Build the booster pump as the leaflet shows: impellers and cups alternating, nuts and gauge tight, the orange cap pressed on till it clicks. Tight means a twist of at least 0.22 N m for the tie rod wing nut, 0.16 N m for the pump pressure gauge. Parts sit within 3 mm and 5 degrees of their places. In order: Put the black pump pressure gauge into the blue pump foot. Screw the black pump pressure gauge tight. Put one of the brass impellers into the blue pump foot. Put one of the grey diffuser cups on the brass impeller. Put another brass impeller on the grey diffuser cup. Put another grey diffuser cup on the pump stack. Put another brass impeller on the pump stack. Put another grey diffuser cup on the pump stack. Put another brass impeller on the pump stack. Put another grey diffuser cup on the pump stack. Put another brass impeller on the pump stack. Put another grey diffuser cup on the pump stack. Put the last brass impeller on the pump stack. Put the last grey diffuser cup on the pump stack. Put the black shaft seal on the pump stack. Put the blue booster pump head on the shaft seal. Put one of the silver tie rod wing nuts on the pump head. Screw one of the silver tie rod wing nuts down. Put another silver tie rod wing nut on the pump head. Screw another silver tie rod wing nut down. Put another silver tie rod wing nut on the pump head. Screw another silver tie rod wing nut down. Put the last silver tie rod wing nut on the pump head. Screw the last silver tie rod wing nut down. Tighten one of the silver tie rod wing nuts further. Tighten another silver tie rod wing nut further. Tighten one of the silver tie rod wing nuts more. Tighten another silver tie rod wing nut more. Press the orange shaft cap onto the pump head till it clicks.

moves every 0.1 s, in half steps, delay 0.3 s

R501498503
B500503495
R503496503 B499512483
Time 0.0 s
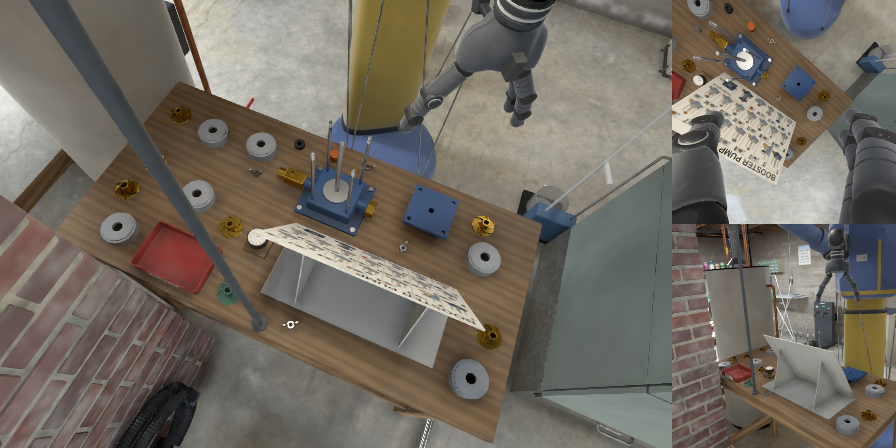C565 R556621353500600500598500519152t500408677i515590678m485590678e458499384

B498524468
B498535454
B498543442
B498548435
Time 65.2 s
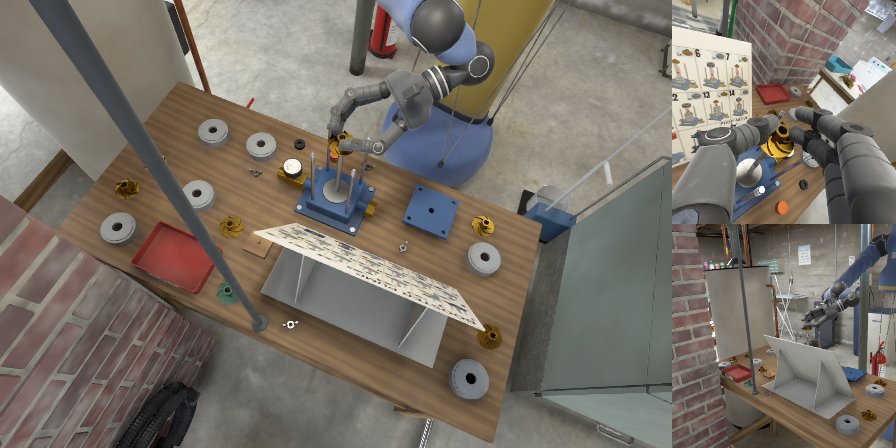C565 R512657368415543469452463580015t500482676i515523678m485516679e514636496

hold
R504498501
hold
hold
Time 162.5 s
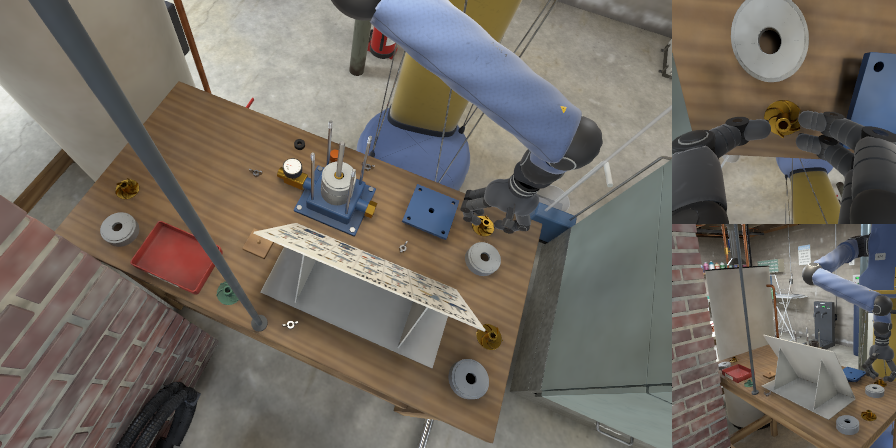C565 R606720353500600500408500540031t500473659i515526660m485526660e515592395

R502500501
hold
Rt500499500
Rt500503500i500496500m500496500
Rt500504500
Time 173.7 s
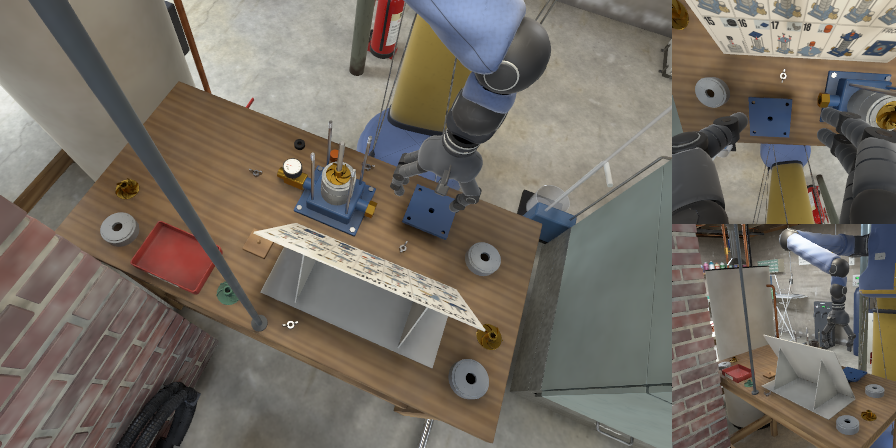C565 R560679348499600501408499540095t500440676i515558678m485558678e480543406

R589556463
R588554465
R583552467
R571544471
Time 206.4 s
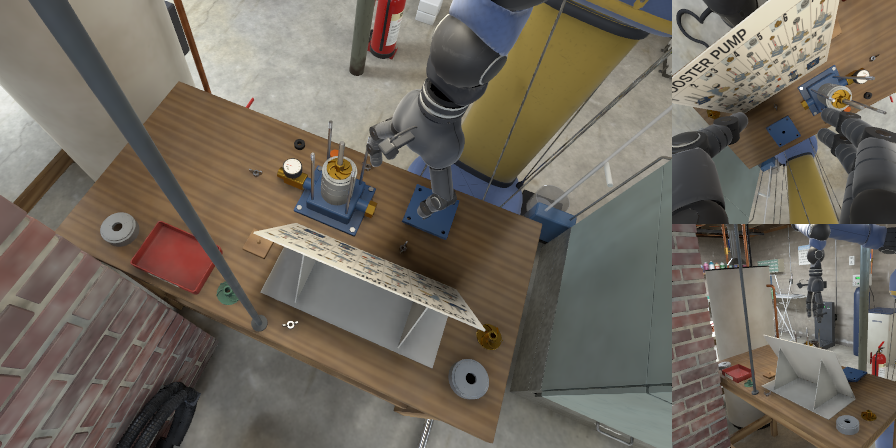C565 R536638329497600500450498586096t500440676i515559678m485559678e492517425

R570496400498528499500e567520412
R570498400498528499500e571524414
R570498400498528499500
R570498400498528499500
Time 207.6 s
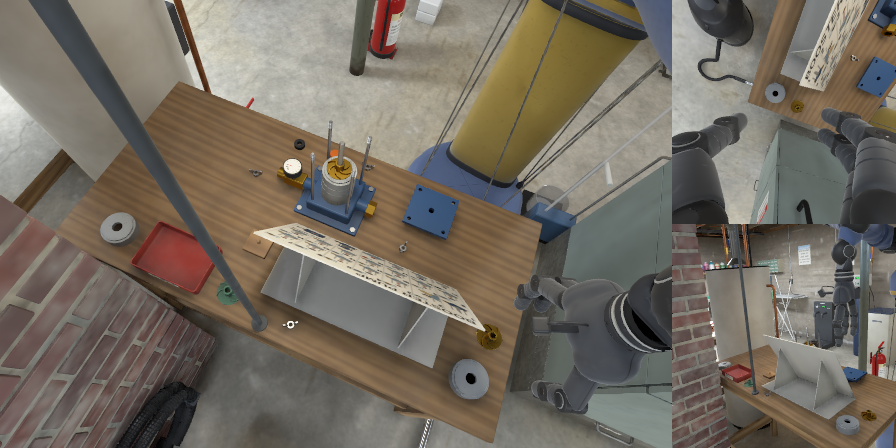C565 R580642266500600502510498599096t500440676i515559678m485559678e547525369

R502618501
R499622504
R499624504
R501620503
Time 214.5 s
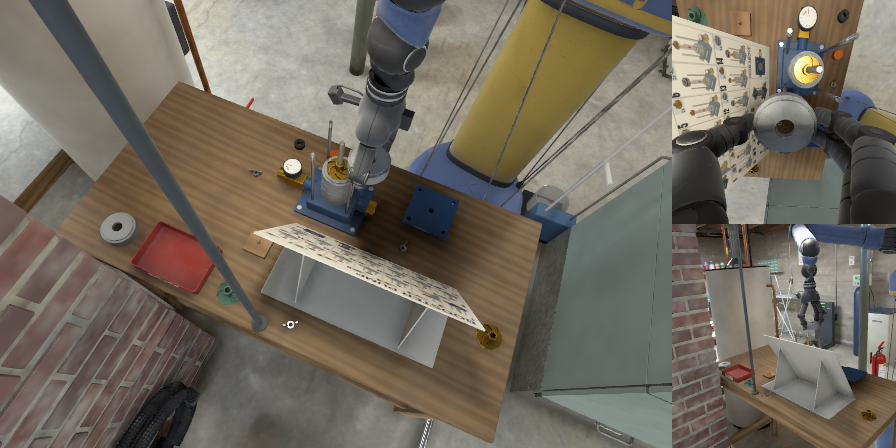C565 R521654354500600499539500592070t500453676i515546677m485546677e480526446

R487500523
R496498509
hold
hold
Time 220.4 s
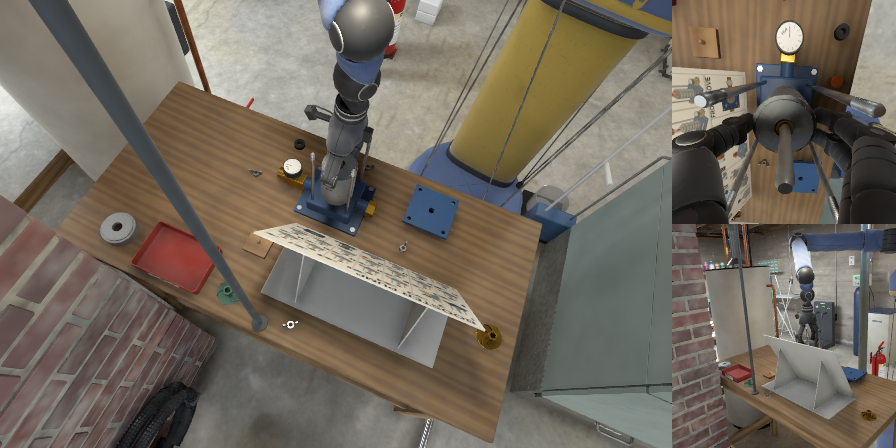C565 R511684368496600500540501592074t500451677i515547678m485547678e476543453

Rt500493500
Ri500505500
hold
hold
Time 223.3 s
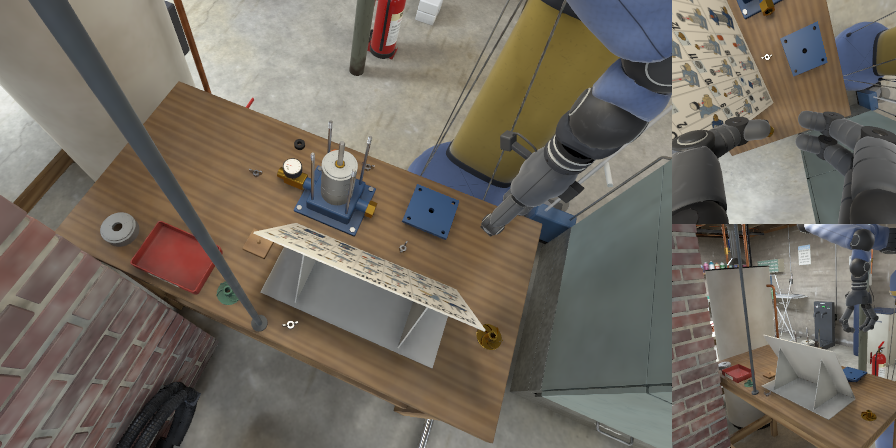C565 R585654324499600500576500565031t500472658i515526660m485526660e512525395

R523590440
R513600438
R506604438
R506604438e548576463
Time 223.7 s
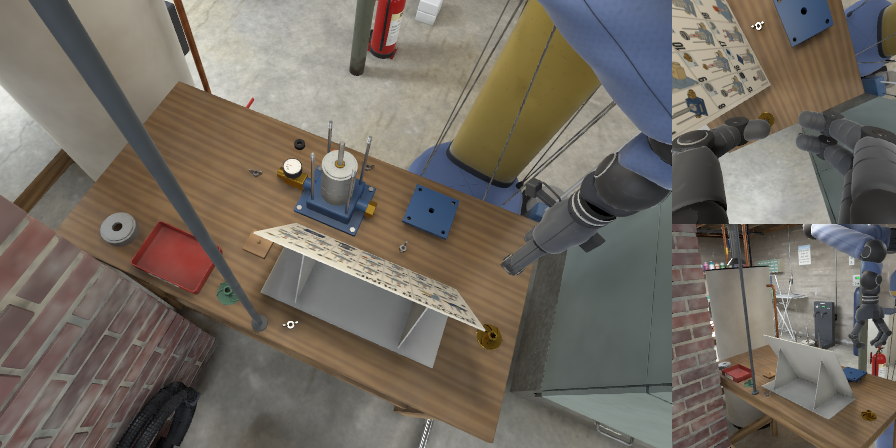C565 R596667310500600501580499560031t500472658i515526660m485526660e524535381

R506600440
R507596443
R505582453e545578478
R503566463e539568483
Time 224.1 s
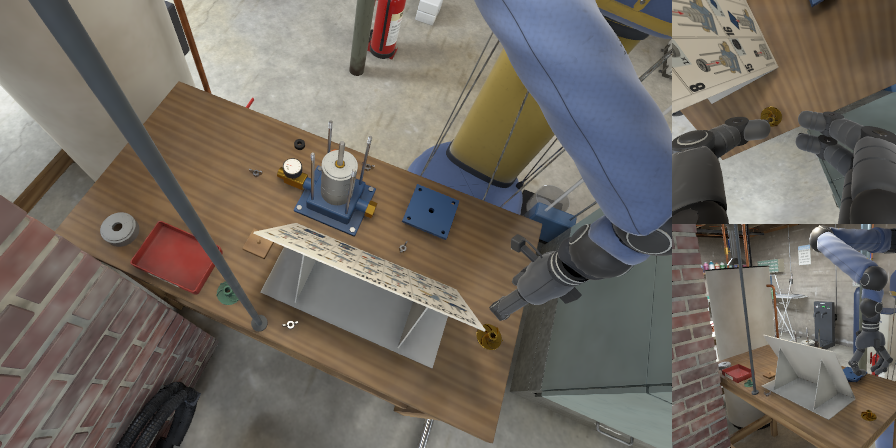C565 R598691296501600501580499560031t500472658i515526660m485526660e535551372

R501544475
R501526485
R500510496
hold
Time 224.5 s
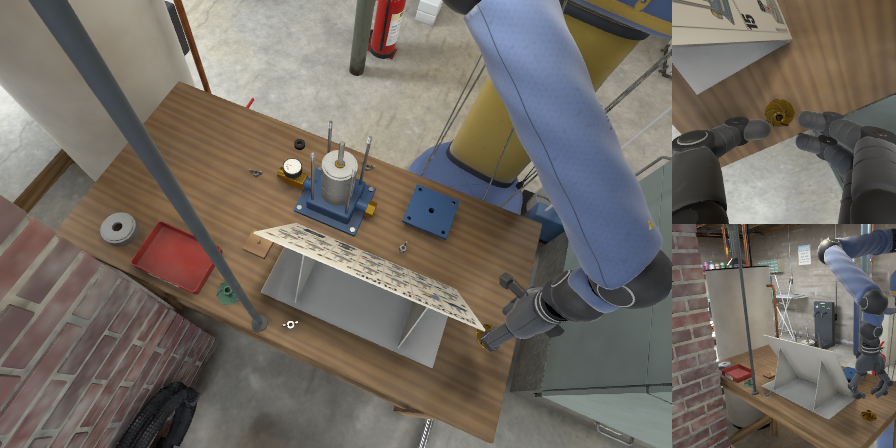C565 R599707286500600501580499560031t500472658i515526660m485526660e546567366

hold
R500498500
hold
R503504499
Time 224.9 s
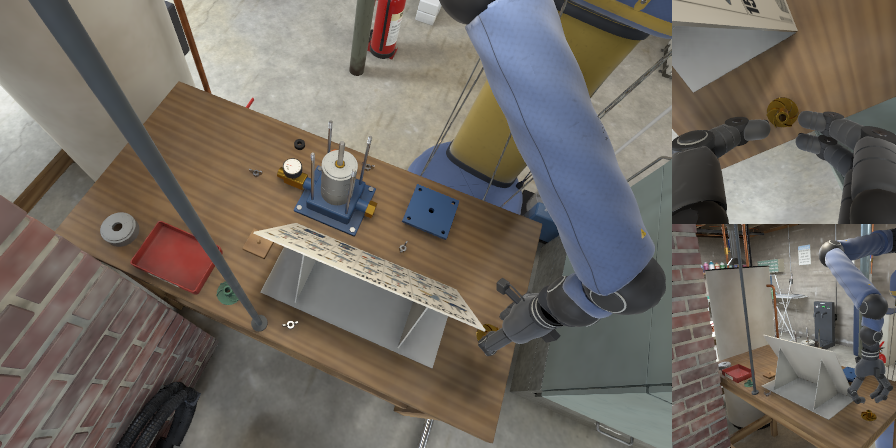C565 R599710285500600500580500560031t500472658i515526660m485526660e548570366

R504512500
R504528500500502500500
R503540497
R503546497
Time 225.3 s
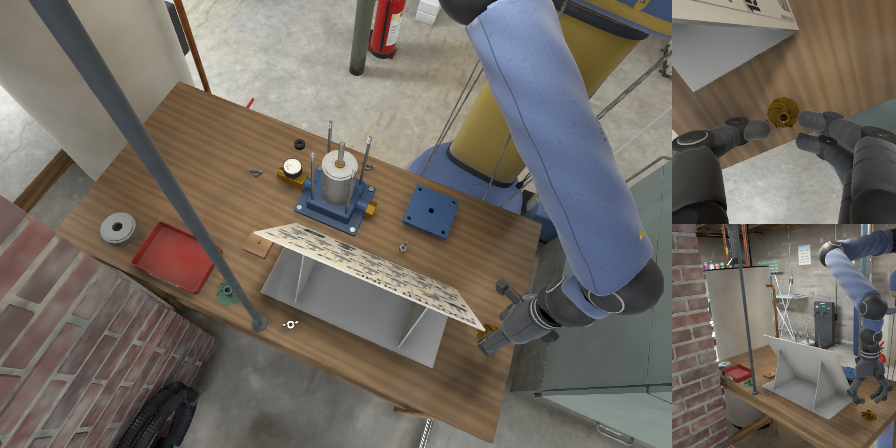C565 R599711285500600500580500560031t500472658i515526660m485526660e548570365

R504542495
R505532498
R504516500
R502506501
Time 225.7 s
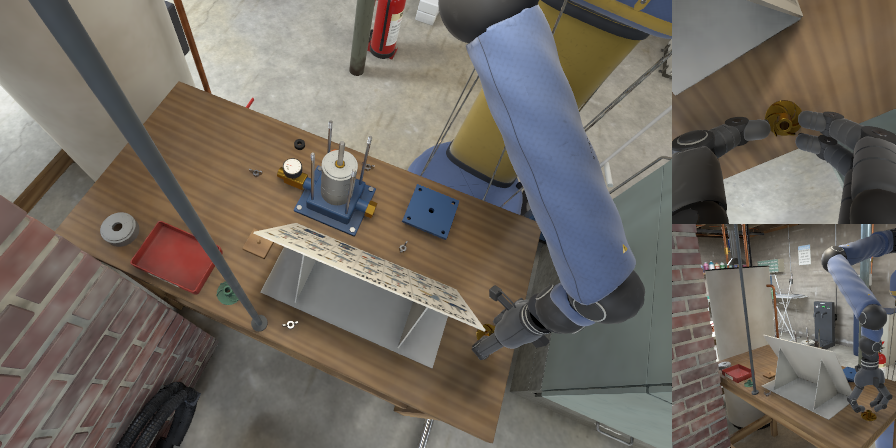C565 R599720284501600500580500560031t500472658i515526660m485526660e551576365

hold
Ri500501501
Rm500501501
Rt500503501i500497501m500496501
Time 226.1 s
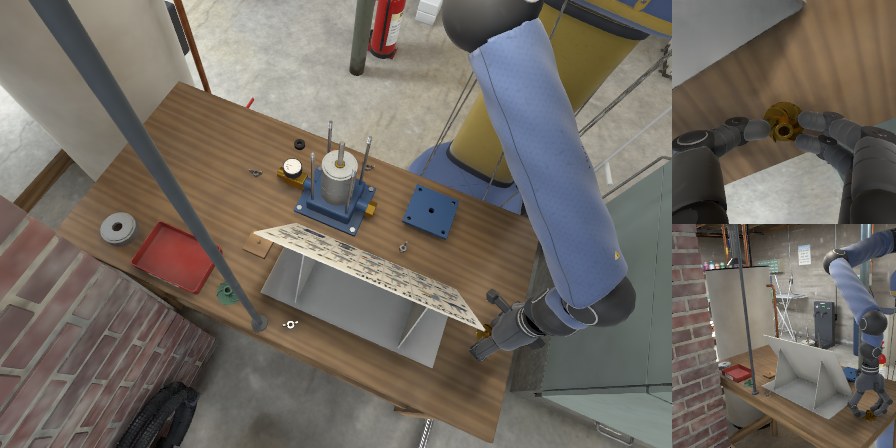C565 R599723283500600500580500560030t500472658i515525660m485526660e553580365

Rt500505500i500496500
Ri500495500m500495500
Rt500503500i500495500m500495500
Rt500502500i500496500m500495500
Rt500502501i500496501m500496501
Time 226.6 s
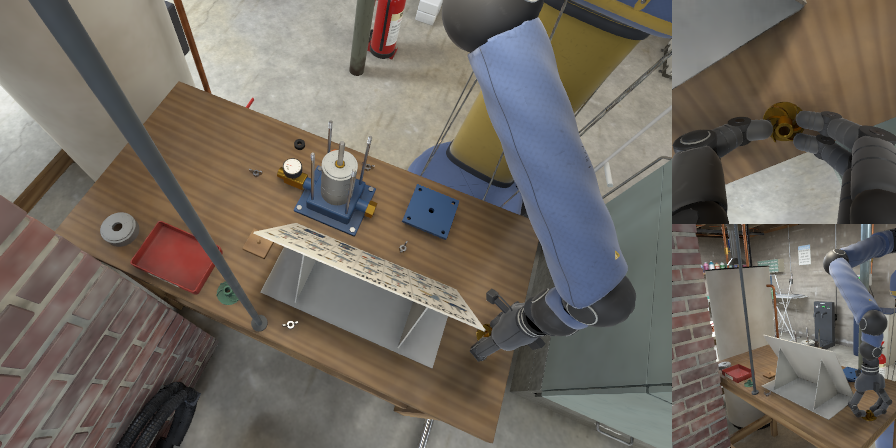C565 R599723283500600500580500560024t500476658i515523660m485522660e553580365

Rt500503501i500496501m500496501
Rt500504500i500496500m500496500
Rt500504500i500495500m500495500
Rt500499500i500495500m500495500
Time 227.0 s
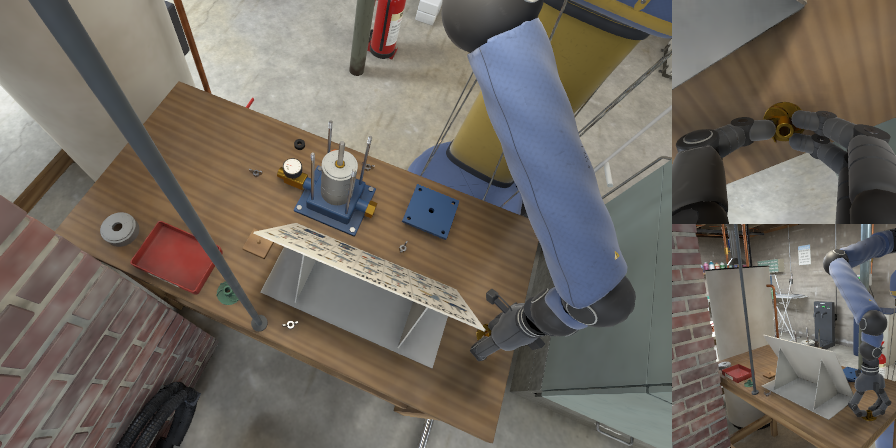C565 R599723283500600500580500560016t500479658i515518660m485517660e553580365

Ri500500501m500495500
Rt500501500i500500499m500500499
Rt500504498i500499499m500500499
Rt500506498i500497499m500499499
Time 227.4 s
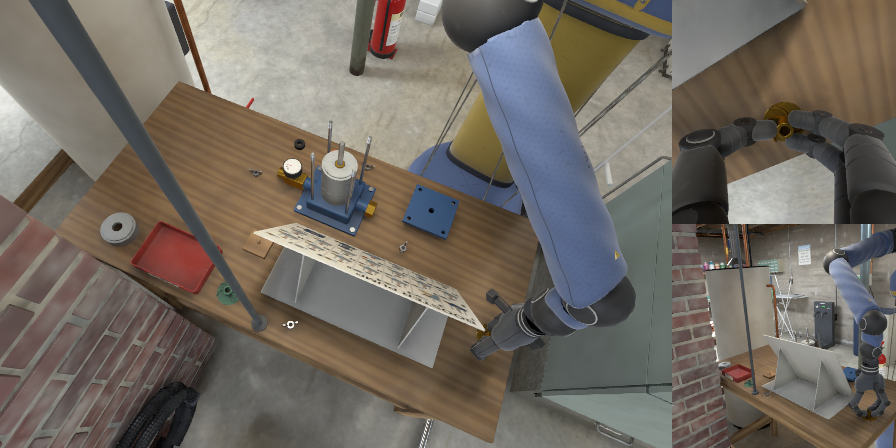C565 R599723283500600500580500560010t500480658i515514660m485512660e553580365

Ri500496499m500497499
Rt500505498
R504500501t500505498i500495499m500496499
R503492503
R503482503
R502464507
R501444515502498501500
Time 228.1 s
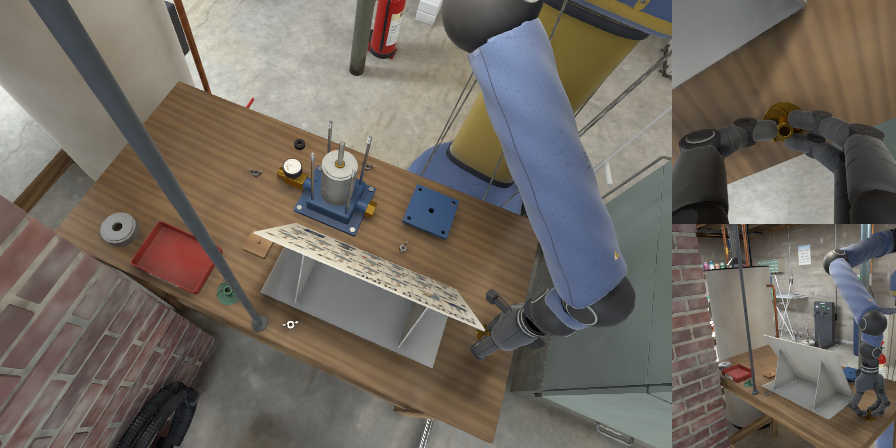C565 R599723283500600500580500560009t500482658i515514660m485512660e553580365

R499422525502496501500e473444505
R499408536502494501500e461434513
R497398548502490501500e452430520
R496394556502490501500e451424522
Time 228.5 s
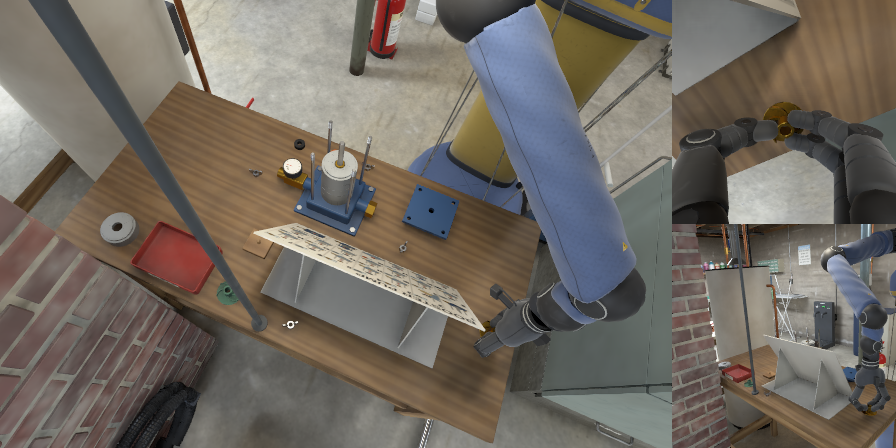C565 R599716285500600500580500560008t500482658i515514661m485512660e549575366

R497392559502490501500e452420525
R496392561504488500500
R496392561504488500500
R496394561504490500500
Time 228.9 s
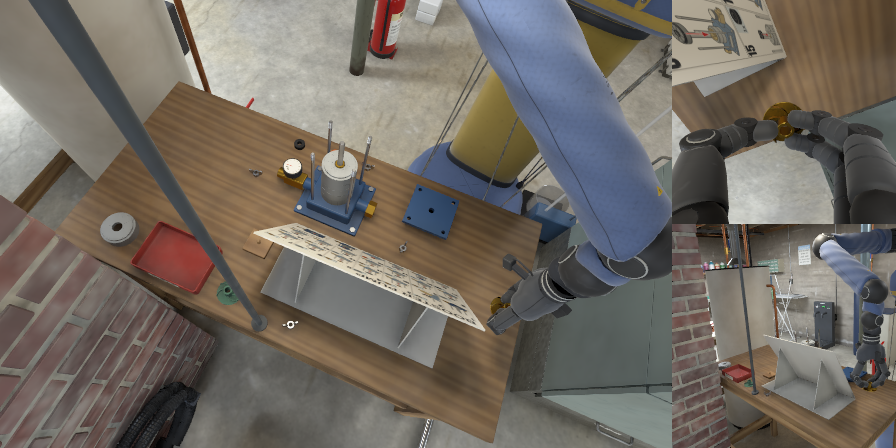C565 R598695295499600500576501565008t500482658i515514661m485512660e538558370

R490400560504490500500e462430537
R481410561504488500500i500495496m500496497e464434540
R466430562504488500500e457452546
R447448561504490501500e447462555
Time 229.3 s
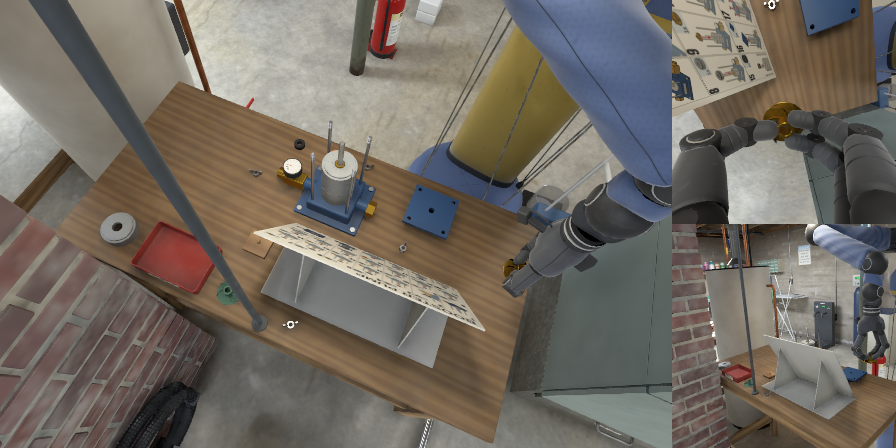C565 R596672308499600500571500571008t500482658i515514661m485512660e527541378

R427470562504490500500e443476562
R412486563504488500500e435484571
R403498564504488500500e432494577
R401500563502490501500e435496580
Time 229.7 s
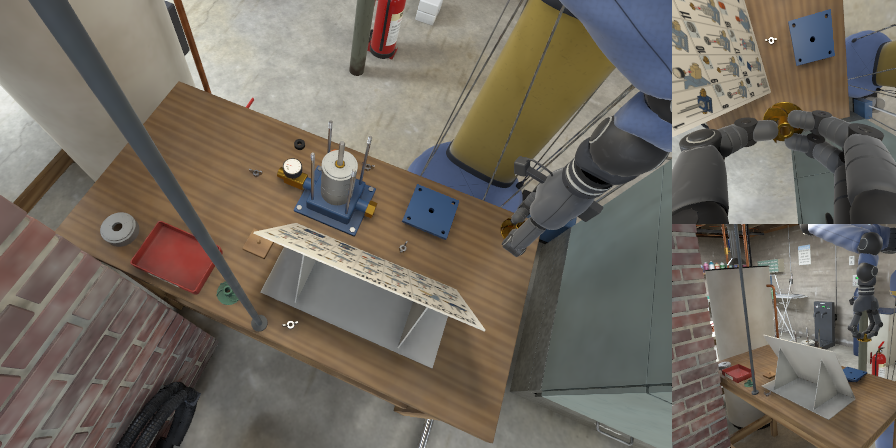C565 R588657321499600501564500577008t500482658i515514660m485512660e516528389

R401502563502490501500e438496584
R399500562502490501500e442496587
R401502563504490501500e447500585
R401502563504490501500e450500586
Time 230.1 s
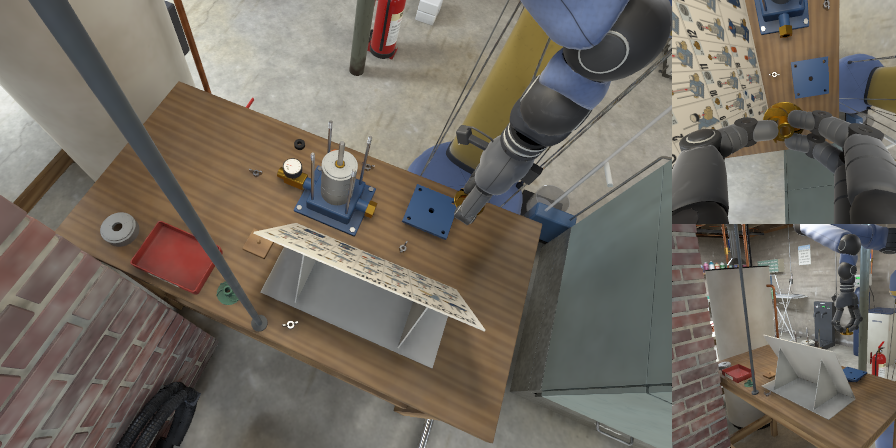C565 R567656335499600503557498582008t500482658i515514660m485512660e501525407

R399502562502488501500e453502591
R400500561502488501500e457502591
R405502560502490501500e463504587
R410500558502492501500e469504582
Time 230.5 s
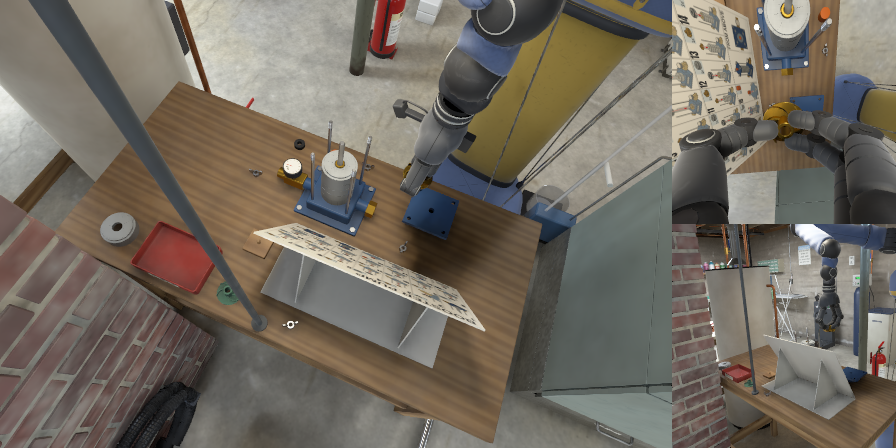C565 R544657349499600504551497586008t500482658i515514660m485512660e489524426

R424500548501492503500e476504568
R443500538501494503500e485500550
R463498524502496501500e490502533
R480496514
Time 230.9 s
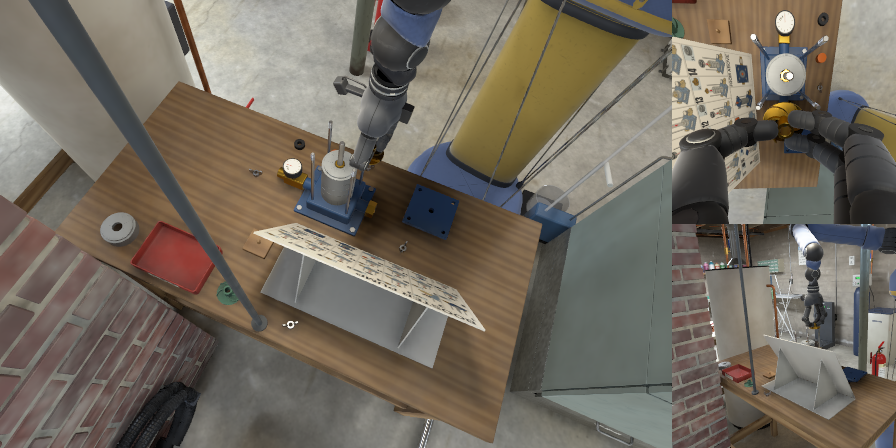C565 R519658364499600505543496590008t500482658i515514660m485512660e479524450

R491498507501498503500
hold
hold
hold
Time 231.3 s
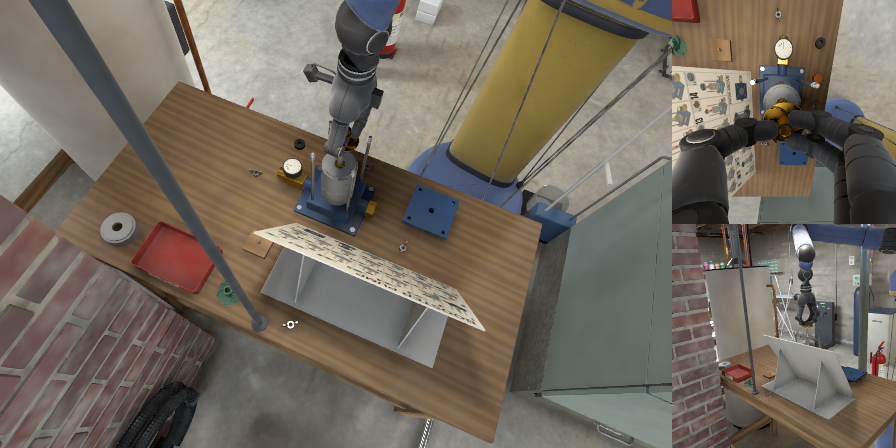C565 R512658368499600505540496591008t500482658i515514660m485512660e478524455

R504498501
R504502500t500504499
R505506498
R504508500
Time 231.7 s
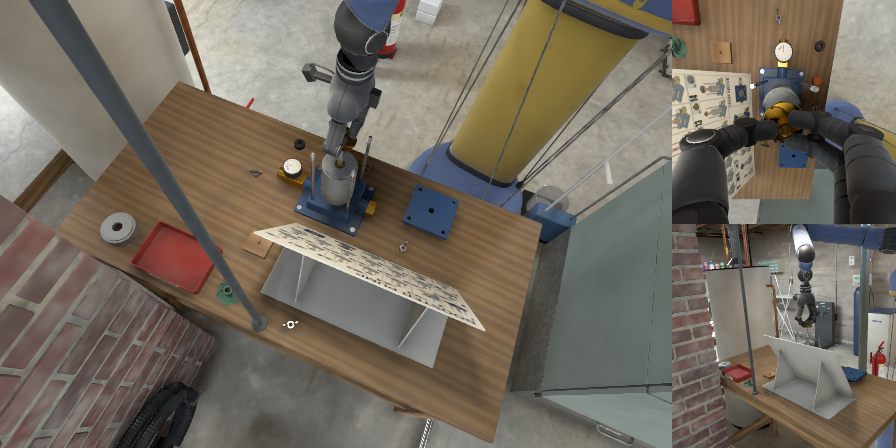C565 R511658369498600505540496592008t500482658i515514660m485512660e478524455

R504508500
R504508501
R504508501
R504508501
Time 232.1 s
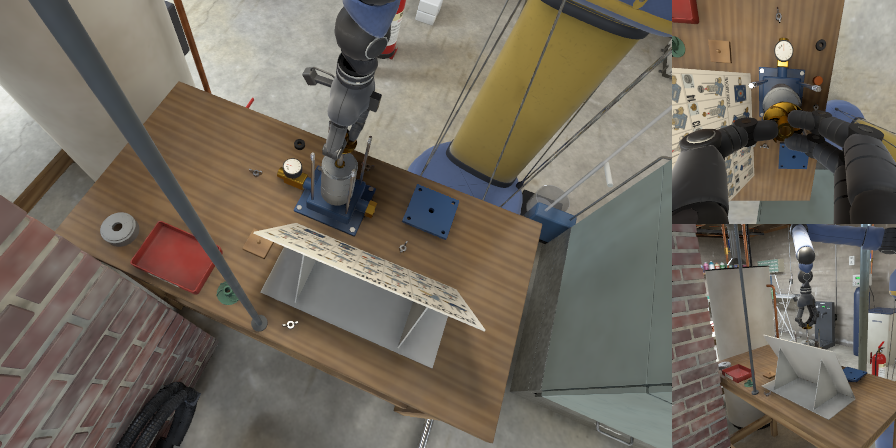C565 R511661369498600505540496592008t500482658i515514660m485512660e478525454

R504508500
R504508500
R504506500
hold
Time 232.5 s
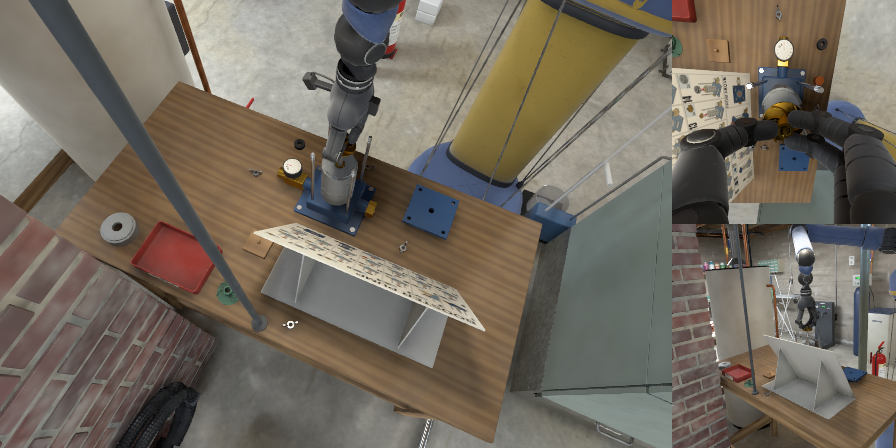C565 R511663369498600505540496592008t500482658i515514660m485512660e478527454

hold
hold
R504502501
R504510501
R504524501
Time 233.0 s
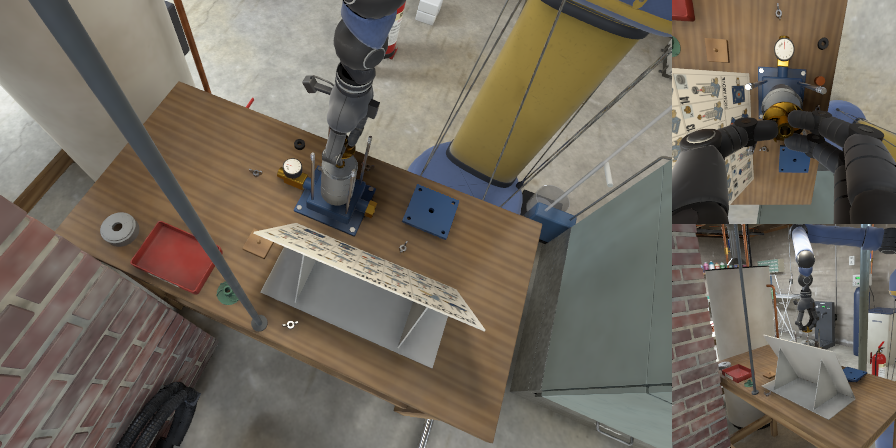C565 R511665369498600505540496592008t500482658i515514660m485512660e478528453

R504538500
R504548500e498530489
R504548500e497528490
R504534501e498530493
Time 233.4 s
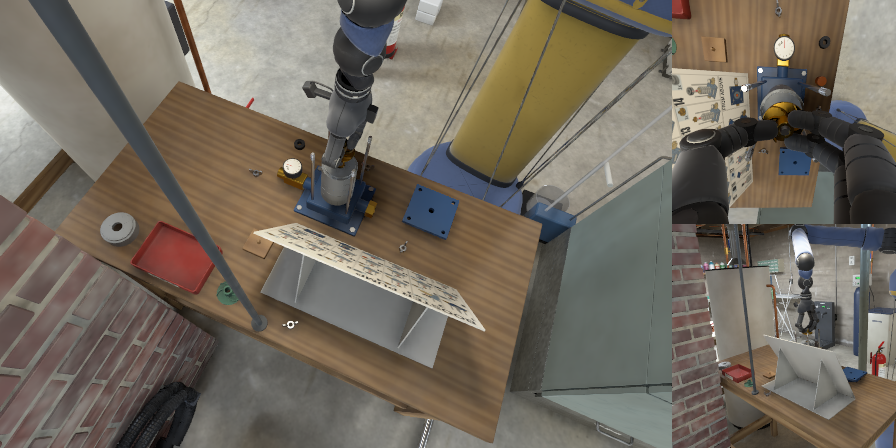C565 R511669369498600506540496592008t500482658i515514660m485512660e478530452

R504518501e494532504
R504506501e495522507
hold
R504498501499500502500
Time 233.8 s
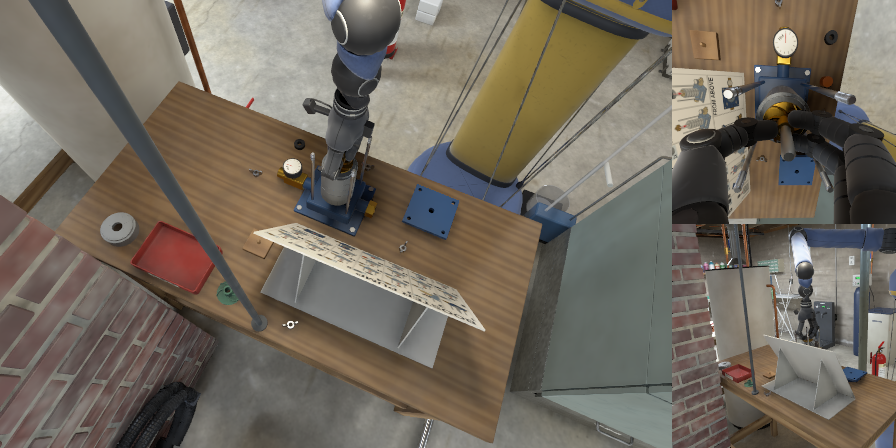C565 R511679369498600506540496592008t500482658i515514660m485512660e478536450

hold
hold
Rt500503499i500496498m500497499
Rt500501500i500499500m500499500
